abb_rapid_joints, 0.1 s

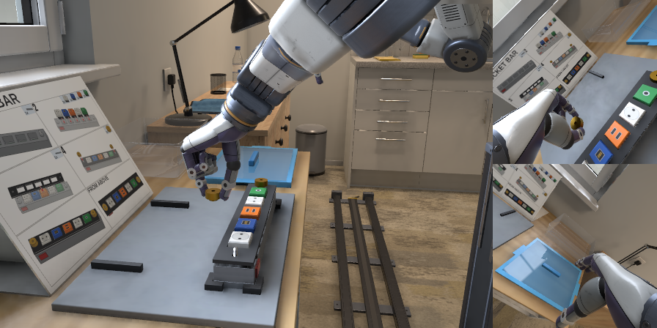R joints -35 23 39 135 46 -75 -8, 309 -410 236, 0 0 -100, 100 0 0, 96, tips 15 -12 123, 21 106 124, 4 106 125, -13 107 122, -28 104 102. L joints 42 48 -90 115 9 -56 71, 424 124 111, 0 0 -100, -94 34 0, 11, tips 15 -28 124, 16 -63 125, 6 -45 63, -10 -43 56, -22 -42 51. Torso joints 848. Base. Camera 275 823 368, 13 -95 -28, -99 -14 0
T_ROB_R: MoveAbsJ [-34.9,23.0,39.4,135.4,46.2,-75.0,-7.8], vmax, fine, tool0;
T_ROB_R: g_MoveTo 96.0;
T_ROB_R: Set_thumb [14.9,-12.0,123.1];
T_ROB_R: Set_index [21.1,105.6,124.2];
T_ROB_R: Set_middle [3.9,106.3,125.3];
T_ROB_R: Set_ring [-12.6,106.7,121.6];
T_ROB_R: Set_little [-28.1,104.4,102.2];
T_ROB_L: MoveAbsJ [42.5,47.7,-89.7,115.4,8.6,-56.1,70.7], vmax, fine, tool0;
T_ROB_L: g_MoveTo 11.0;
T_ROB_L: Set_thumb [15.3,-28.1,124.2];
T_ROB_L: Set_index [15.7,-63.5,125.2];
T_ROB_L: Set_middle [6.4,-44.7,62.9];
T_ROB_L: Set_ring [-10.4,-42.9,56.1];
T_ROB_L: Set_little [-21.9,-42.2,50.9];
Set_torso [847.5];
Set_base [0.0,0.0,0.0];

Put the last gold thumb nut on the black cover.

T_ROB_R: MoveAbsJ [-34.8,22.9,39.2,135.2,46.0,-74.8,-7.9], vmax, fine, tool0;
T_ROB_L: MoveAbsJ [41.1,57.3,-91.5,119.3,5.6,-50.0,71.7], vmax, fine, tool0;
T_ROB_L: g_MoveTo 0.0;
T_ROB_L: Set_thumb [16.3,-39.7,121.2];
T_ROB_L: Set_index [17.4,-51.0,121.3];
T_ROB_L: Set_middle [6.4,-44.7,62.8];
T_ROB_L: Set_ring [-10.6,-43.0,56.3];
T_ROB_L: Set_little [-21.5,-42.1,50.8];
Set_torso [849.0];
Set_base [0.0,-0.1,0.0];
